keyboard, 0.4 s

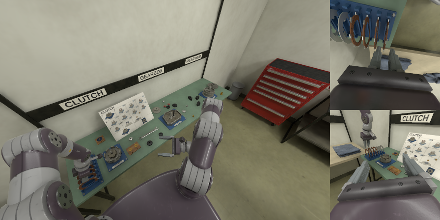R -28 655 318, -100 7 7, 5 -19 98, 94. L -482 754 166, -29 92 -25, 62 -1 -79, 24. Base. Camera 903, 0 72 69, 100 0 0

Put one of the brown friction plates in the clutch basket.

L> f34 w1
